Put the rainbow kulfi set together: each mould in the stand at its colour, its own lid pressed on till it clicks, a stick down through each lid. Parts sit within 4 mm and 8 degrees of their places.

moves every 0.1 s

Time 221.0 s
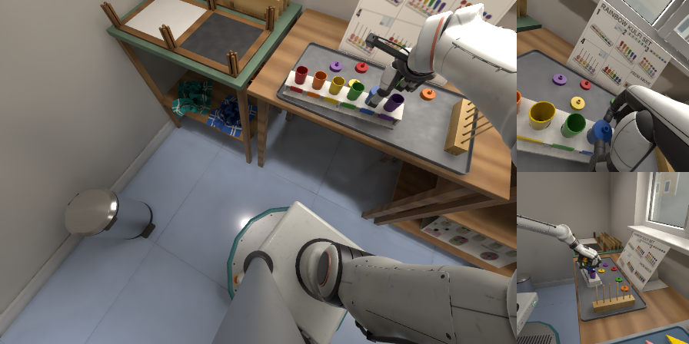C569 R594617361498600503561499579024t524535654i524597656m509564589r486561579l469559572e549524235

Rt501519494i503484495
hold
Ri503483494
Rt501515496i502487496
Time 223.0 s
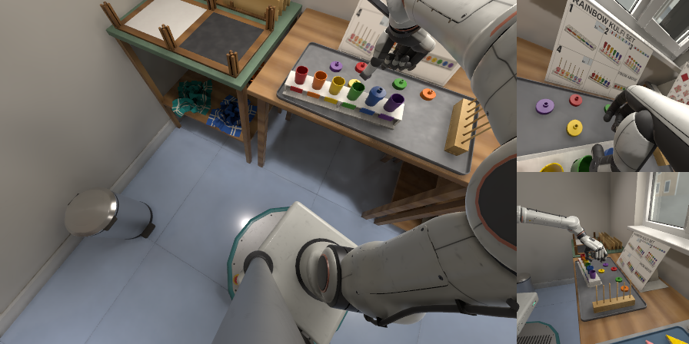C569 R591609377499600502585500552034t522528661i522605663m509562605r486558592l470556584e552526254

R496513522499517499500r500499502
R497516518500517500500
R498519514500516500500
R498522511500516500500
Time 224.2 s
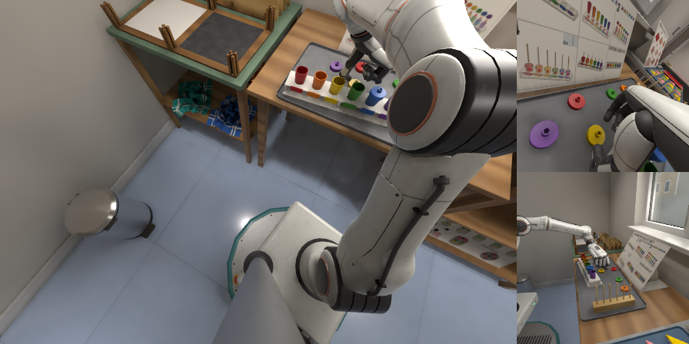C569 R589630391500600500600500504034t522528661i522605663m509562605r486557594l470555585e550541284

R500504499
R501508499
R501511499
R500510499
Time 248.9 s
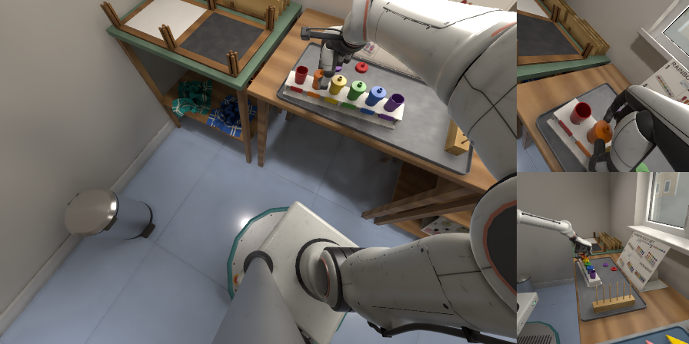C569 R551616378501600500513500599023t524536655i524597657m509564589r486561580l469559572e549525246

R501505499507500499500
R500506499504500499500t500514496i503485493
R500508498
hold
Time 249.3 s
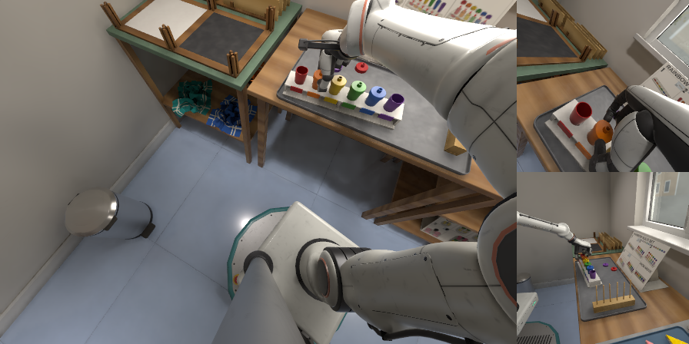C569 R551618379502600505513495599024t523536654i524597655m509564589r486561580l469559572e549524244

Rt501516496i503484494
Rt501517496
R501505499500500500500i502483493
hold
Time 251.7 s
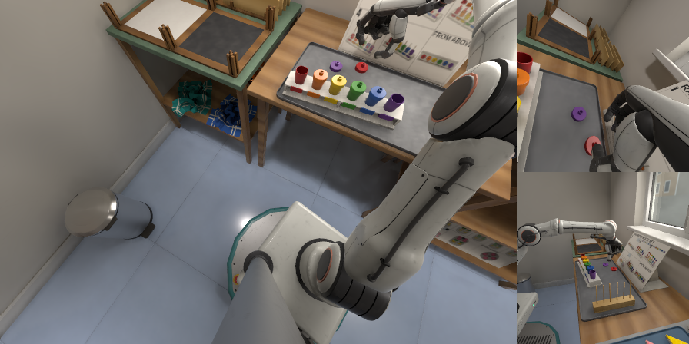C569 R595616410500600501448500585034t522528661i522605663m509562605r486557594l469555585e573550290

R518531511500487500500
R511532506500489500500
R506527502500491500500
R501515500
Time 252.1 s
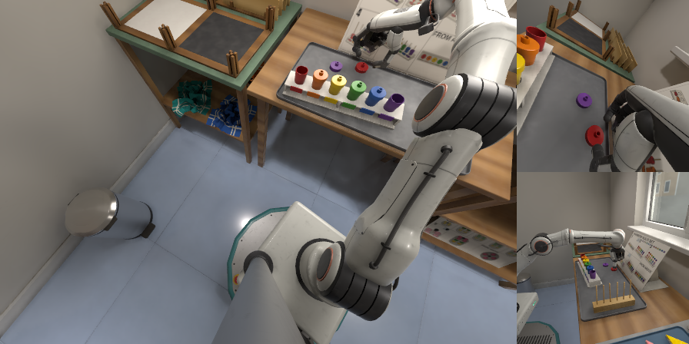C569 R600630414500600500433500574034t522528661i522605663m509562605r486557594l469556585e580564300

R500504499500499500500
hold
hold
R500504499
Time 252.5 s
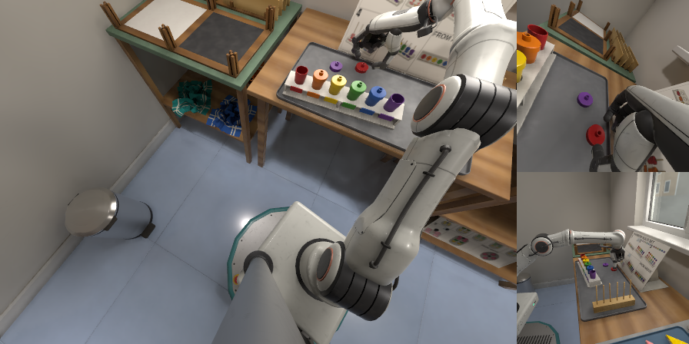C569 R600630414500600500433500574034t522528661i522605663m509562605r486557594l469556585e580564300

R499509500
R499512499
R500510499
R500507499
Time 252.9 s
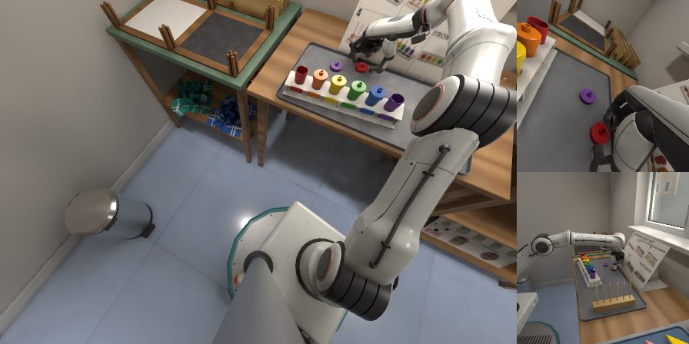C569 R600635414500600500433500574034t522528661i522605663m509562605r486557594l469556585e580565301

R500505499
R500502499
R500500499
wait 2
R500502499t502506494i502495494
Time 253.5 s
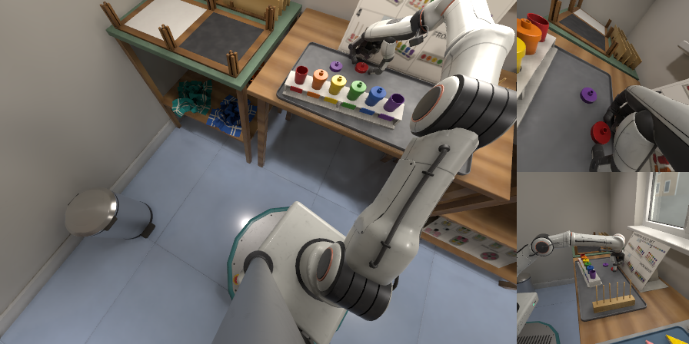C569 R600636414500600500433500574034t522528661i522605663m509562605r486557594l469556585e580565301

R500503499t502511493i502489494
R500504498t500503500i500497500r500500499l501500499
R500503498t500507499i500494499m500500496r500500496l501501497
R501503499t501514497i502487496l501501496
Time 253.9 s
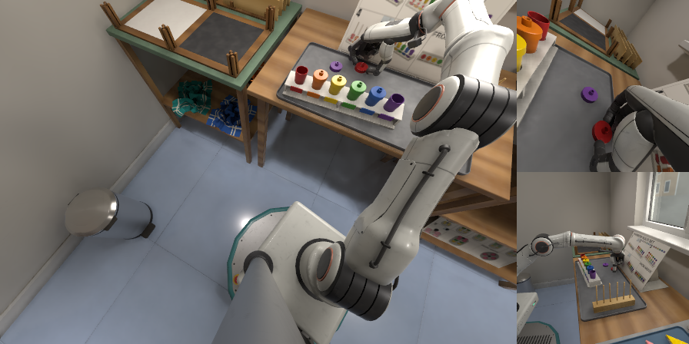C569 R600638414500600500433500574023t523535657i523598658m509562603r486557591l470556582e580565301

R501502499t502516494i503485494m500500495r500500496l501501496
R500487498500501500500t502518491i503483491m500500495r500500496l501501496
R498470498499504499500t502518492r500500496
R493458497499507499500t503519492i503482492m500500496r500501496l500500497
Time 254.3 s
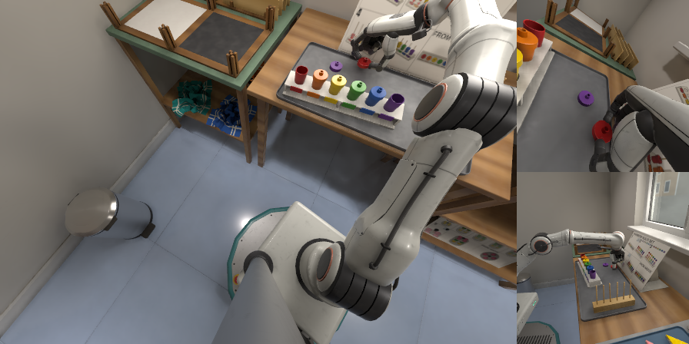C569 R599630414500600499436501577022t523536655i524597656m509562597r486557586l470557578e579563300

R487456494498509499500t502519493i503483493m500500496r499501496l500500497
R481461491497512499500t502518494m500500496r499501496l500501497
R474465489497514499500i503484494m500500496r499501496l500501497
R467472486497514499500m500501496l500501497
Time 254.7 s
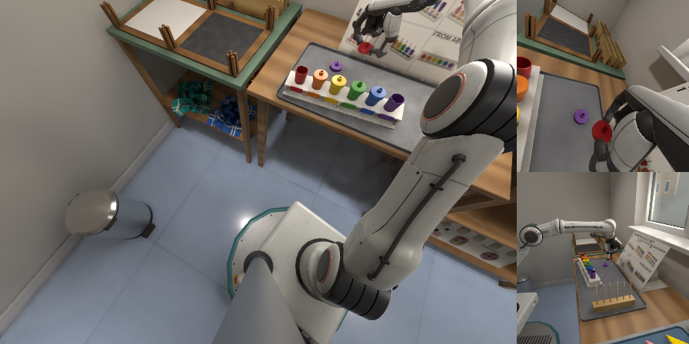C569 R591616411501600495449504586022t524536656i524597657m509562592r486558582l469558574e572552292

R461476483497515499500t501517494r500502498l500501498
R457482482496516499500
R455487481496517498500i502485494m500501499r500502499
R453492480496517498500t502516494
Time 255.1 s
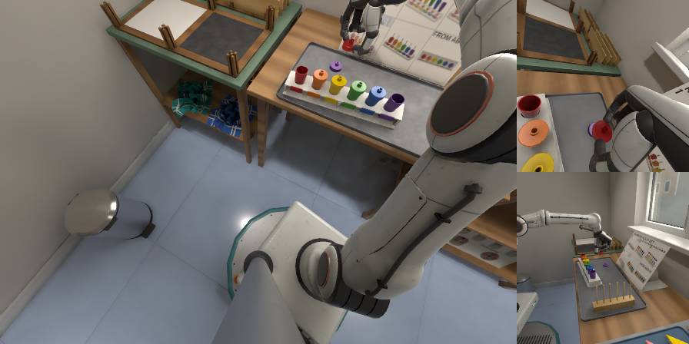C569 R571608402501599489475511596023t523536656i524597657m509563589r486560580l469559572e560540280

R452494480496517499500
R453498480496516499500
R453500480496515499500
R454501480497513499500
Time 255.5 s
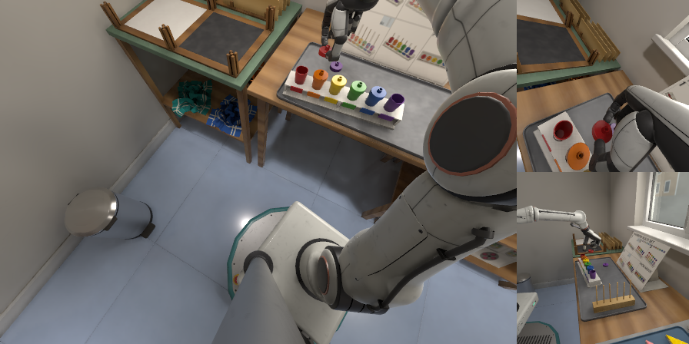C569 R551608394499599484499516599023t524536656i524597657m509564589r486561580l469559572e551533269

R456503481497512499500
R463506485497510499500
R474508489498507500500
R487506493499504500500
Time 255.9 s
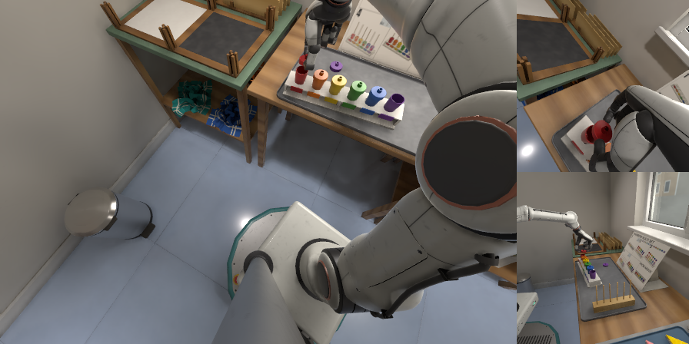C569 R537609385498598481513519597023t524536656i524597657m509564589r486561580l469559572e547529262

R496501497499501500500
R500499499
hold
hold
hold
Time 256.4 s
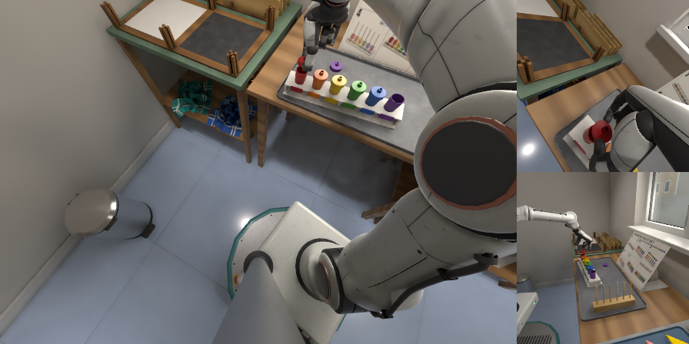C569 R537609385498598480513520597023t524536656i524597657m509564589r486561580l469559572e547529262

R500499499
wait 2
R499503499501500500500
R498507499502500501500
R499509499502500501500
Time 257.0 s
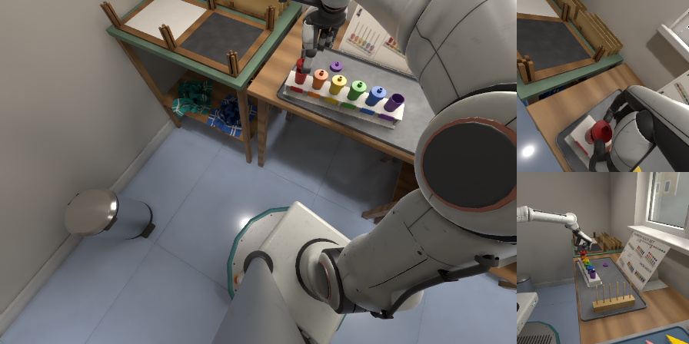C569 R536611385497598482513518597023t524536656i524597657m509564589r486561580l469559572e547529262

R501507499
R501506499
R500504499
R500502497
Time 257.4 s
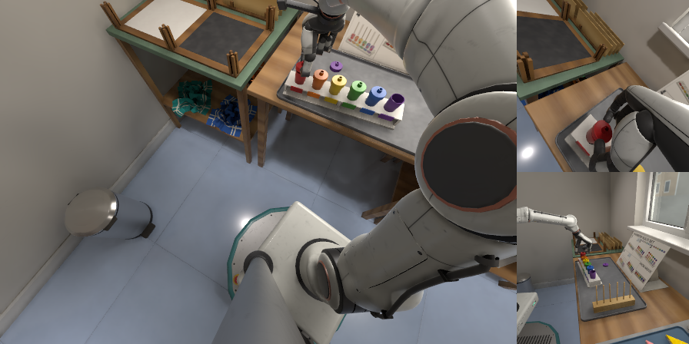C569 R536614385497598482513518598023t524536656i524597657m509564589r486561580l469559572e547529261

R499500495502500499500
R500500495505501499500
R500501496507500499500
R500503497508500499500
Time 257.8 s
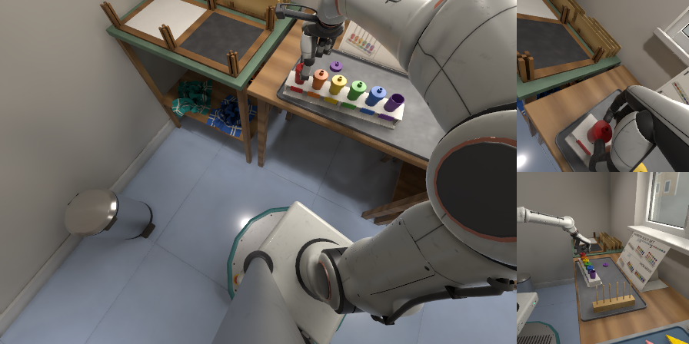C569 R536615384498599490513510599023t524536656i524597657m509564589r486561580l469559572e547527257

R500504498509500499500
R500505498509500499500
R500506498508500499500
R500506498
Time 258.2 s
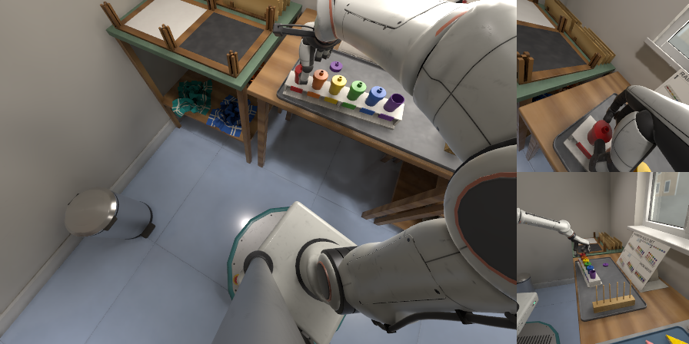C569 R536617385500600502513498599023t524536655i524597656m509564589r486561580l469559572e547526251

R500508499501500500500
R500508499
Rt501518494i503484494
Rt501519494
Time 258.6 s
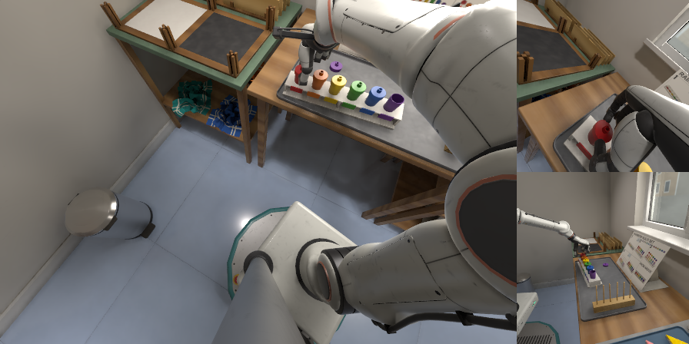C569 R536617385500600503513497599023t523536654i524597656m509564589r486561580l469559572e547526251

Ri503483494
Rt501514496i502487496
R501503498t501505499i501495499
R501501498t500499500i500501500
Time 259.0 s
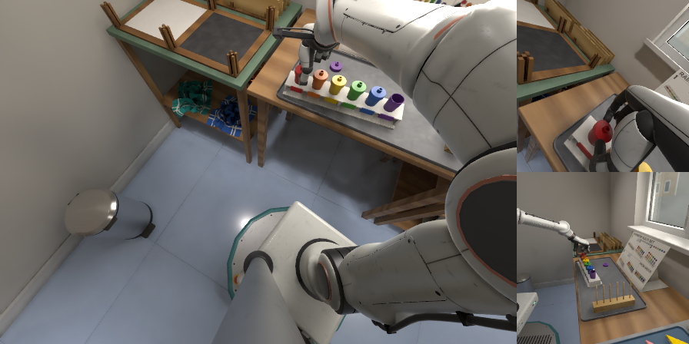C569 R536617385500600502513498599024t523535655i524597656m509564589r486561580l469559572e547526251

R501500499t500498500
R501499499t500498500i500501500
R501489499t500498501i500502500
R503478501500501500500t499495506i498505505m500499503r500499502l500499502
R513474508500502500500t497496506i498506507m500499508r500498506
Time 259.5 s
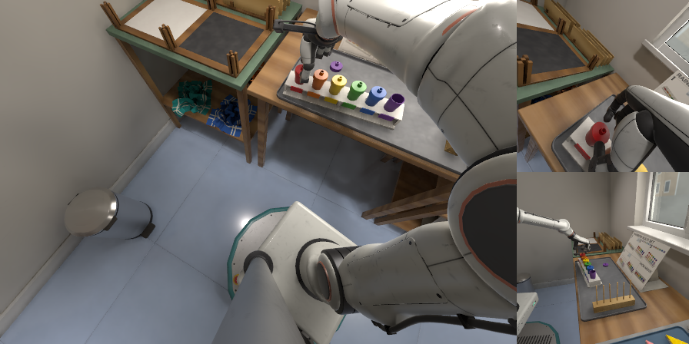C569 R537613385500600502514498599030t523531657i524601658m509563590r486560580l469559573e547525250

R525479516500503500500t498498503i498504505m500497510r500498505l501497507
R536487524499505500500t499500501m500499510r500498509l501499504
R542494529499506500500m500500508l502497505
R546500531500506500500r500499506l501498504
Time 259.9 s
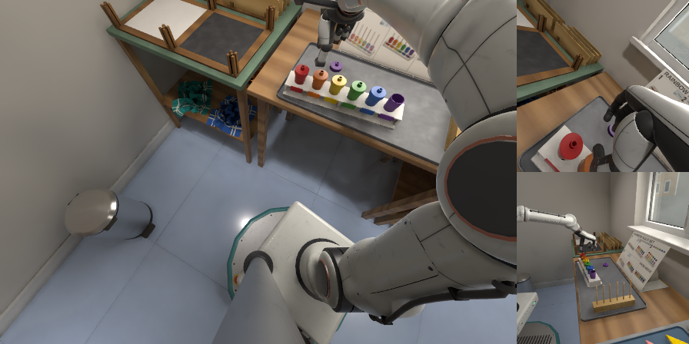C569 R550607395500600501520499598033t521529661i522605663m509561603r486557590l470556579e549528258

R546504531501507500500t501499501l501498504
R542512529500508499500m500500501r500500502
R537519526500507499500t501500500l500501502
R531527521501507499500
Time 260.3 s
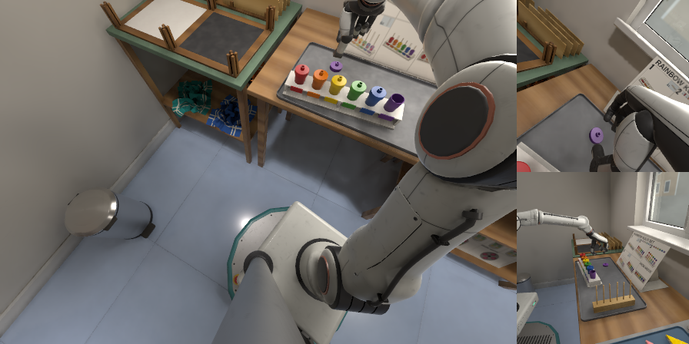C569 R566613409499600499529501596034t522528661i522605663m509562605r486557593l470554583e552536275

R525533515501507499500
R514535508501505499500l500500501
R506531504502504499500
R502518500
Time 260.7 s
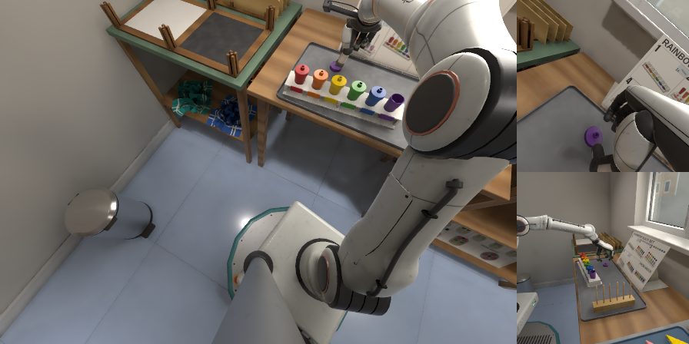C569 R575629415499600499538501592033t522529661i522605663m509562605r486557594l469555584e554540283

hold
hold
R499500499
hold
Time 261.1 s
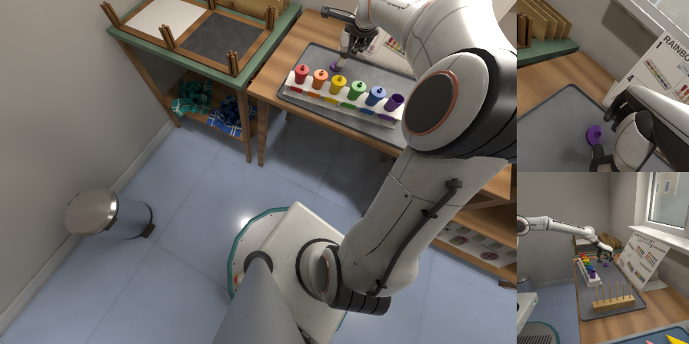C569 R575630415500600500539500592033t522529661i522605663m509562605r486557594l469555585e554540283

R500504499
R500508499
R500511499
R500510499500500500500
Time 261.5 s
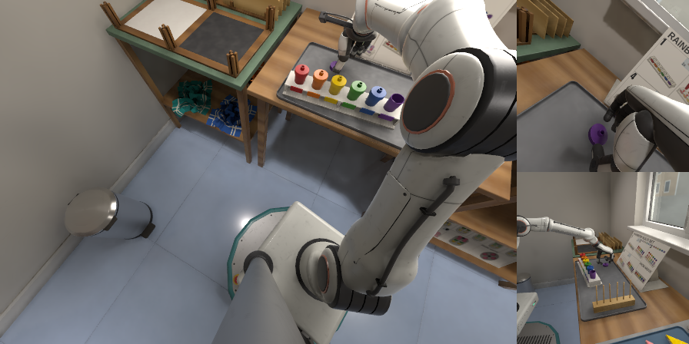C569 R575634415500600500539500592033t522529661i522605663m509562605r486557594l469555585e554541284

R500508499
R500506499
R500503498
hold
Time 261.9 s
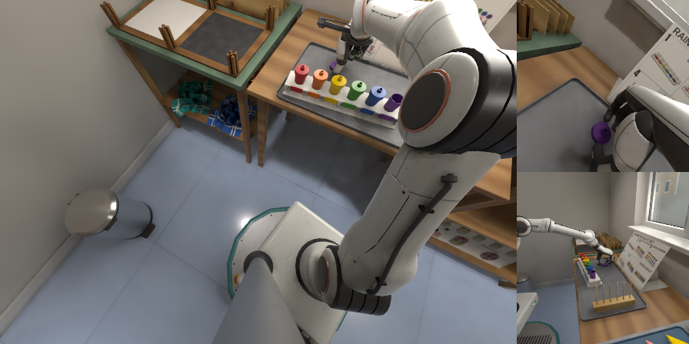C569 R575637415500600500539500592033t522529661i522605663m509562605r486557594l469555585e554541284

hold
Rt500499500
Rt501502496i501497495
R500501499t502508494i502492494
R500503499t501507497i500499500
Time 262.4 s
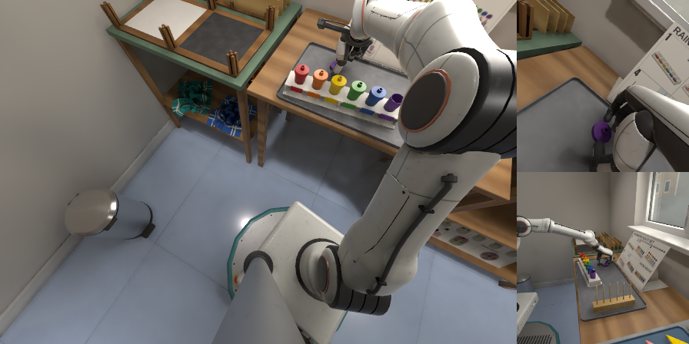C569 R575637415500600500539500592025t523534656i523600658m509562605r486557594l469555585e554542284

R500503499t500505500i501495500m500500498r500500498l501501498
R500503499t500510498i502488496m500500495r500500496l501501496
R500504499t501515496i503482493r500500496
R500501499i502485495m500500495r500500496l501501496
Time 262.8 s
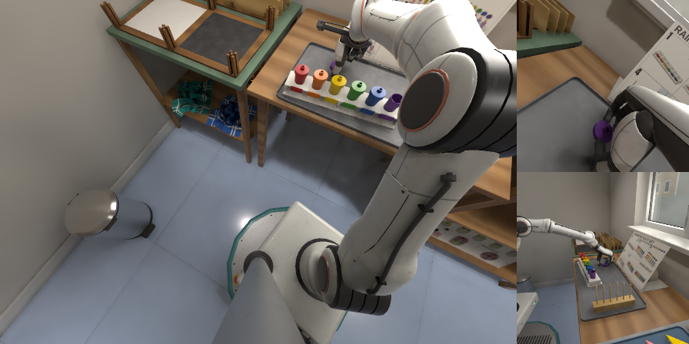C569 R575638415500600500539499592022t523536656i524597658m509562600r486557590l470556581e554542285

R501487498t502517492i503483491m500500496r500500496l501501497
R501471496499500501500t503518492m500500496r500500496l501501497
R504458493499500501500m500500496r500501496l500501497
R506457489498500501500t501514495i502485494m500500496r500501496l500501497
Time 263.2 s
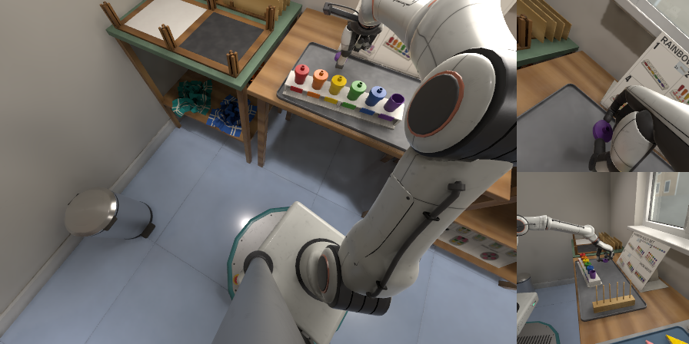C569 R576626413499600499539501592022t524537655i524598656m509562595r486558584l470558576e554540282

R509462484497500501500t501516494i503483493m500500496r499501496l500501497
R513465478496500501500m500501496r499501497l500501497
R517471471496500501500r499501497
R520475466496500501500m500502498r500502498l500501498
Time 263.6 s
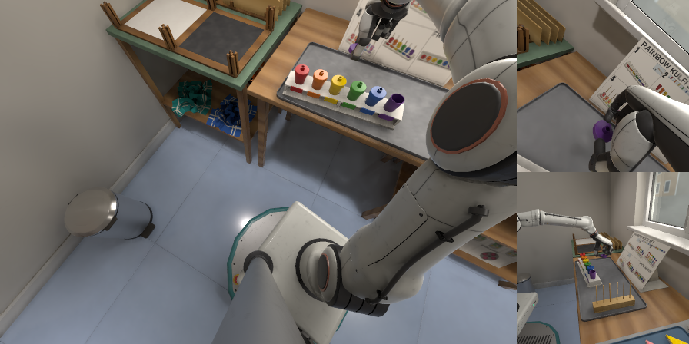C569 R581614405498600495539505592022t524536655i524598656m509563590r486558581l469559573e555536274

R522482461496500502500
R524486458495500502500
R525492456495500502500i503484493r499502499
R524495457496500502500
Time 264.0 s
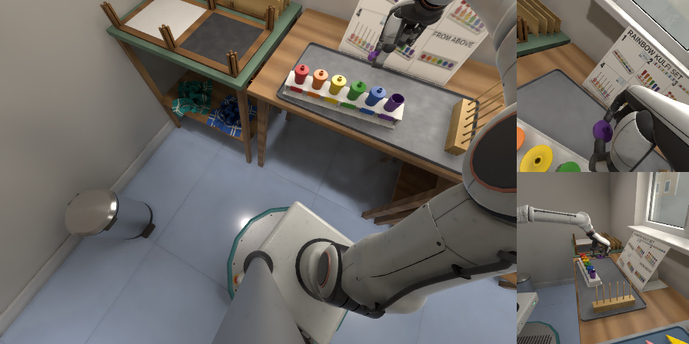C569 R592608385495599490538511592023t524537655i524598656m509564589r486561579l469560572e556531263

R526499455495500501500
R525500455495500501500
R524502457496500501500
R523503459496500501500
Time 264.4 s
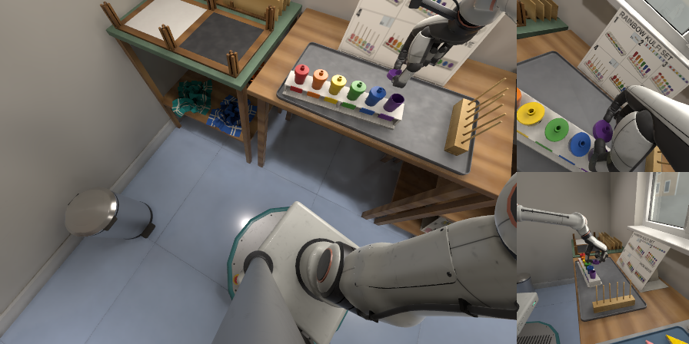C569 R603606364493599485538516591023t524537655i524598656m509564589r485561579l469560572e556526249

R519506467
R514509475497500501500
R507507486
R503502495t500511497i502487495m500500499
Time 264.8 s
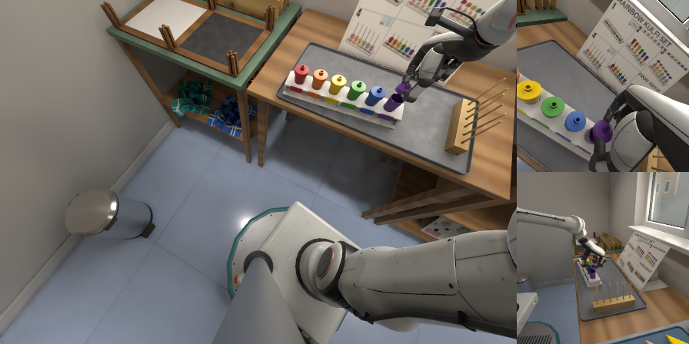C569 R608609355492598483538519591023t524537655i524598656m509564589r485561579l469560572e555525245

Rt500509497i501489496
R500499499499500499500t500506498i501493497
hold
hold
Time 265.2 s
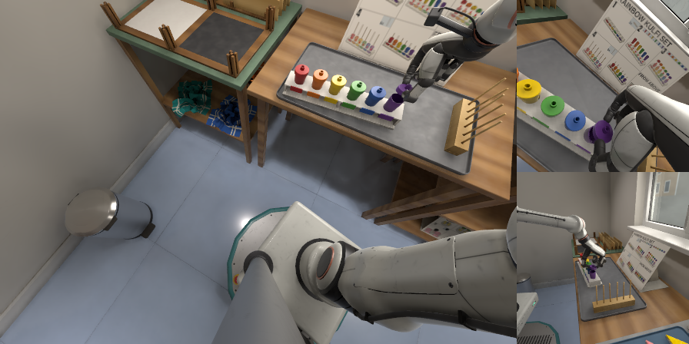C569 R608609355493598482538520590024t524535655i524598656m509564588r485561579l469560572e556525245

R499503499502500499500t500509498i501491497
R498508498504500499500t501511497i502489496m500500501
R499510498503500499500t501513496i502487495
R500508499t501515495i502485494
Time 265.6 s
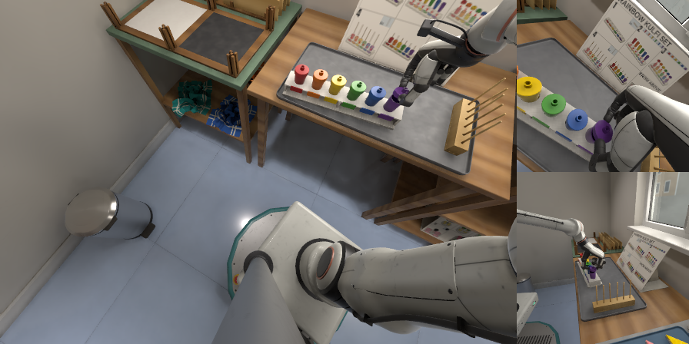C569 R608612355494599485538516591023t524536655i524598656m509564589r485561579l469560572e555525244

R500506499t501516495i503484494
R500504498t501517495i503483493
R499502497501500500500
R498501496
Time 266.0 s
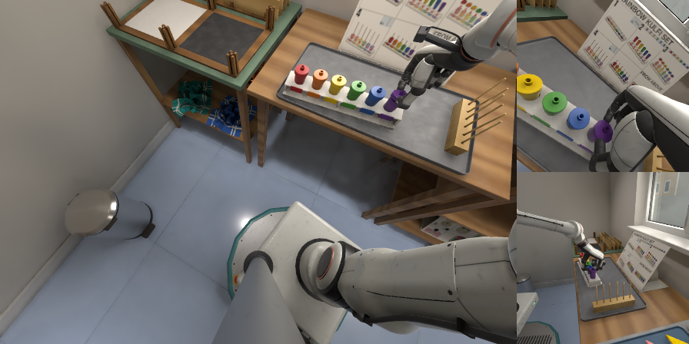C569 R607614355494599486538516591023t524536655i524597656m509564589r485561579l469560572e554525243

R499501496504500498500
R500502496507500497500
R499503497509500497500
R499503498509500497500
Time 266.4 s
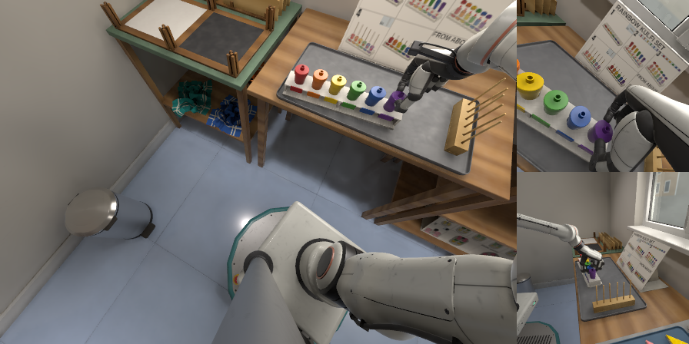C569 R607615354497600494538507592023t524536655i524597656m509564589r485561579l469560572e552524238

R500505499508500497500
R500506499506500497500
R500506499504500498500
R500508499
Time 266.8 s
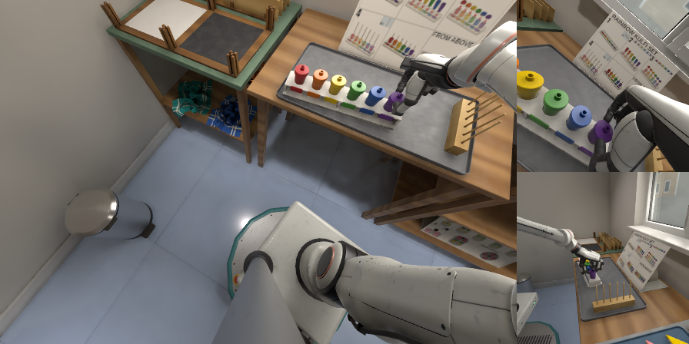C569 R607617355502600503538496592023t524536654i524598656m509564589r485561579l469560572e550524235

R500508499
hold
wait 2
R500503499t501508498i501491497
R500500499t500501500i500499500
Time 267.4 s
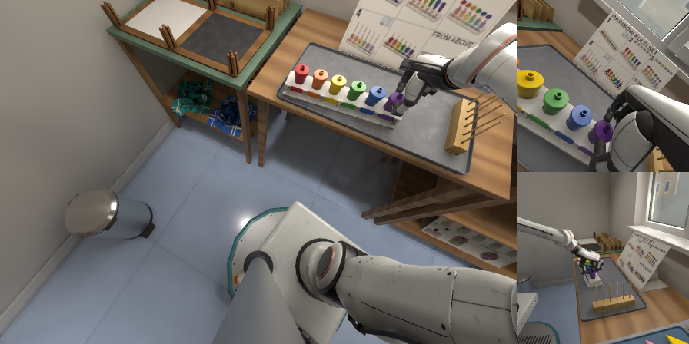C569 R607617355502600504538496592023t524536654i524597656m509564589r485561579l469560572e550524235

R500500499500500500500t500499500i500501500
R500499499t500498500i500501500
R500490499t500498500i500502500
R500480499500501500500t499498502i499502502
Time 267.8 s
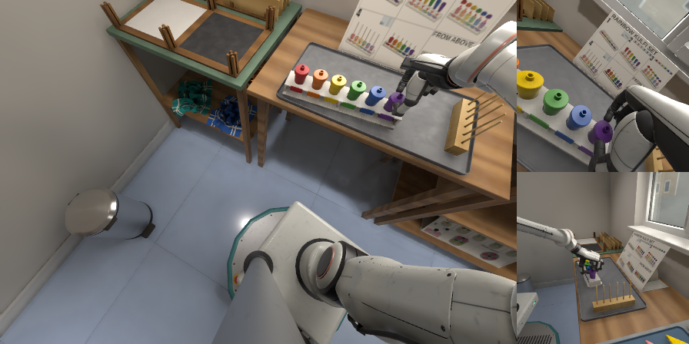C569 R607616355502600503538496592027t523533654i524600656m509564589r485561579l469560572e549524234

R503469497500504500500t499497504i499503504
R507464494500507500500m500498507r500498506l501498505
R514464489500510499500m500499508r500498505l500498504
R520467485501512499500m500500508r501497509l500497508
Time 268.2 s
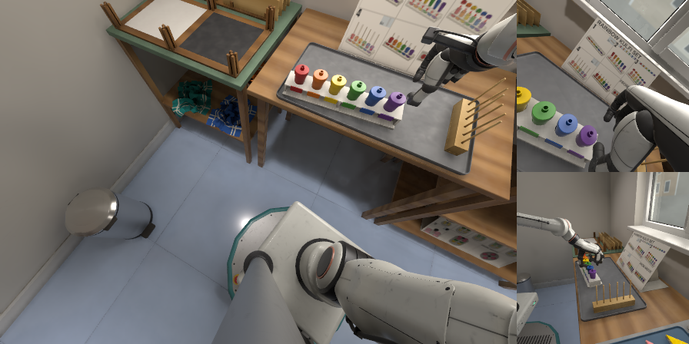C569 R611602352503600504548495588031t523530658i523603660m509562595r486559584l469558576e547524230

R526474481501515499500m500500508r501500506l500499505
R530481478500516499500m500499507r500500505l501500504
R534487476500517499500t500499500m500499505r499500503l501500502
R536490474500518499500r499500503l501500502
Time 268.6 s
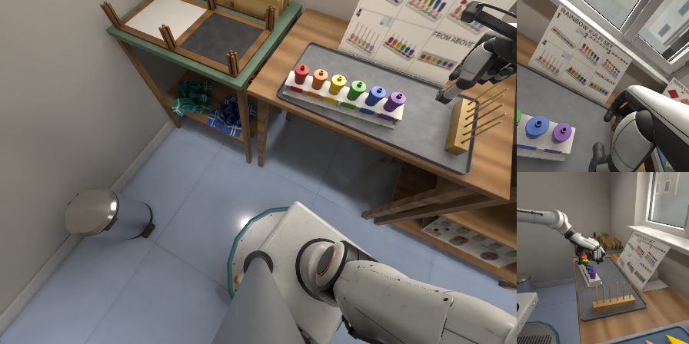C569 R623593343504600505567493574031t523530658i523603660m509562604r486558591l469557581e544524227

R536494473500519499500r500500502l500500502
R537498473500519498500r500499502l500500502
R538500473499518498500
R537501473499517498500m500500501r500499501l501499501
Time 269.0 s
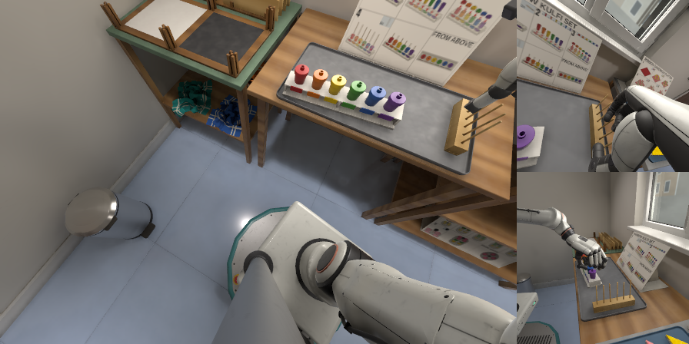C569 R639591332506600505584492553031t523530658i523603660m509562605r486557593l469556584e544524228

R536503473500516498500
R533505476500514498500
R527508481499511498500
R520510485499509498500
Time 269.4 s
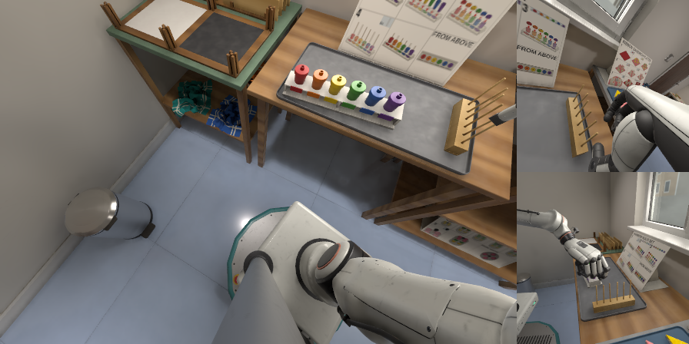C569 R653593322508600504594491534031t523530658i523603660m509562606r486557594l470556584e546524230

R510507492499505499500
hold
hold
hold
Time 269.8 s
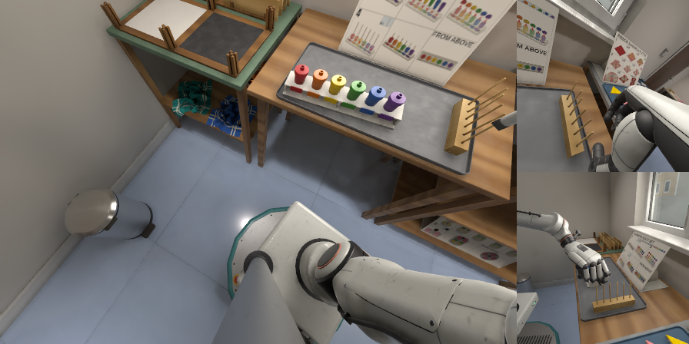C569 R656595320509600503595490530031t523530658i523603660m509562606r486557594l470556584e547524231

hold
hold
R500500500
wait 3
R501502503t501506496i501495496
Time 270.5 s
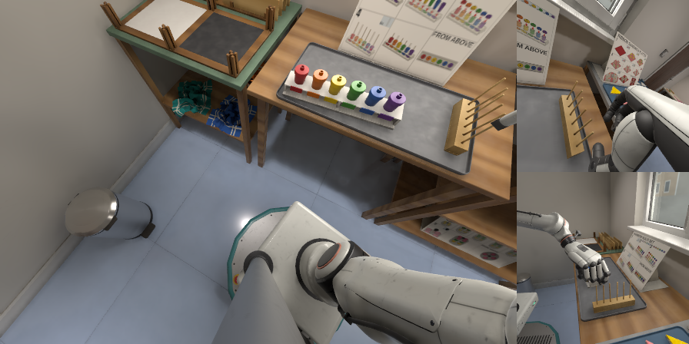C569 R656595320509600503595490530031t523530658i523603660m509562606r486557594l470556584e547524231

R502505507t502512496i502490496
R501508506i502490497
R500508501i501490500
R500510499t500503500i500495500
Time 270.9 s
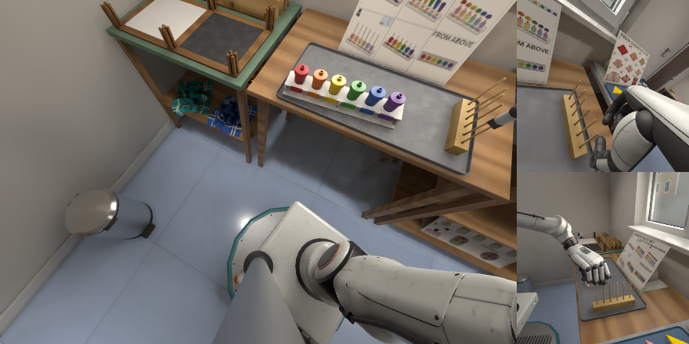C569 R657599322509600503595490530013t525541654i525590657m509562606r486557594l470556584e549524233

R500511499t500506500i500495500
R499512499t499497500i500498500
R499511499t500503498i501492497m500500497r500500497l500500498
R500510500t500502500i500497500m499500500r500501500l501500500
